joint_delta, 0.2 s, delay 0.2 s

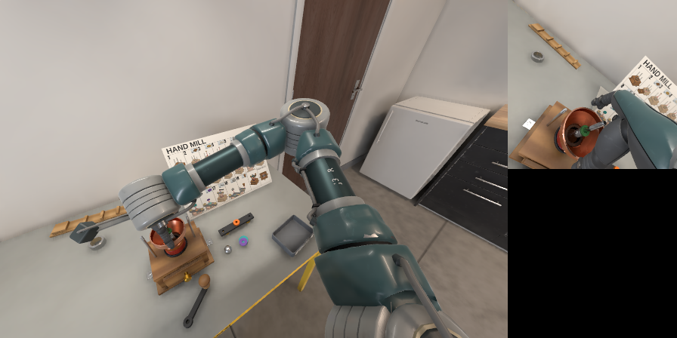R joints 107 31 -104 123 -119 80 -83, 484 -1 176, 1 0 -100, 100 -1 1, 96, tips 15 -12 123, 24 104 125, 7 106 125, -10 40 66, -21 39 59. Torso joints 611. Base. Camera 125 -51 586, 66 -44 -61, -56 -83 0

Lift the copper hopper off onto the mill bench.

R478498484503467493516499t500500500i500502500m500499500r500500500l500500499 B500500500
